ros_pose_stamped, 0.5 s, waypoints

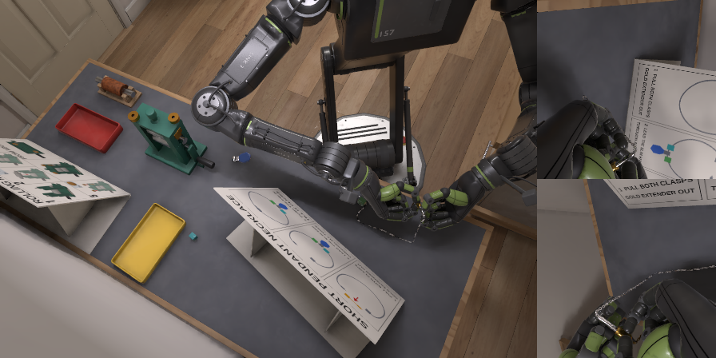R 475 -38 997, 13 99 -3, 49 -9 -87, 0, tips 18 37 106, 19 55 108, 6 45 63, -10 43 56, -22 42 51. L 501 -53 1010, 2 -100 2, -44 1 90, 6, tips 18 -32 107, 18 -63 108, 6 -44 74, -10 -40 66, -21 -39 60. Base. Camera 778 -302 1871, -43 -7 -90, 10 99 -12
right_pose: {position: {x: 0.4751, y: -0.0377, z: 0.9973}, orientation: {x: -0.703, y: -0.139, z: -0.221, w: 0.661}}
right_gripper: {position: 0.0000}
right_thumb: {thumb_x: 0.0184, thumb_y: 0.0372, thumb_z: 0.1061}
right_index: {index_x: 0.0189, index_y: 0.0545, index_z: 0.1083}
right_middle: {middle_x: 0.0064, middle_y: 0.0445, middle_z: 0.0631}
right_ring: {ring_x: -0.0100, ring_y: 0.0434, ring_z: 0.0559}
right_little: {little_x: -0.0218, little_y: 0.0420, little_z: 0.0513}
left_pose: {position: {x: 0.5011, y: -0.0528, z: 1.0098}, orientation: {x: 0.685, y: -0.151, z: 0.165, w: 0.693}}
left_gripper: {position: 0.0061}
left_thumb: {thumb_x: 0.0177, thumb_y: -0.0321, thumb_z: 0.1067}
left_index: {index_x: 0.0184, index_y: -0.0625, index_z: 0.1083}
left_middle: {middle_x: 0.0064, middle_y: -0.0438, middle_z: 0.0744}
left_ring: {ring_x: -0.0101, ring_y: -0.0402, ring_z: 0.0657}
left_little: {little_x: -0.0211, little_y: -0.0388, little_z: 0.0597}
base: {forward: 0.0000, left: 0.0000, turn_left: 0.000}

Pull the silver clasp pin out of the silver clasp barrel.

right_pose: {position: {x: 0.4751, y: -0.0379, z: 0.9973}, orientation: {x: -0.703, y: -0.139, z: -0.221, w: 0.661}}
right_thumb: {thumb_x: 0.0213, thumb_y: 0.0571, thumb_z: 0.0930}
right_index: {index_x: 0.0228, index_y: 0.0343, index_z: 0.0930}
right_middle: {middle_x: 0.0063, middle_y: 0.0446, middle_z: 0.0635}
right_ring: {ring_x: -0.0101, ring_y: 0.0435, ring_z: 0.0554}
right_little: {little_x: -0.0215, little_y: 0.0415, little_z: 0.0515}
left_pose: {position: {x: 0.5011, y: -0.0544, z: 1.0096}, orientation: {x: 0.685, y: -0.151, z: 0.165, w: 0.693}}
left_thumb: {thumb_x: 0.0176, thumb_y: -0.0322, thumb_z: 0.1067}
left_index: {index_x: 0.0185, index_y: -0.0623, index_z: 0.1087}
left_middle: {middle_x: 0.0064, middle_y: -0.0440, middle_z: 0.0738}
left_ring: {ring_x: -0.0101, ring_y: -0.0403, ring_z: 0.0656}
left_little: {little_x: -0.0208, little_y: -0.0387, little_z: 0.0597}
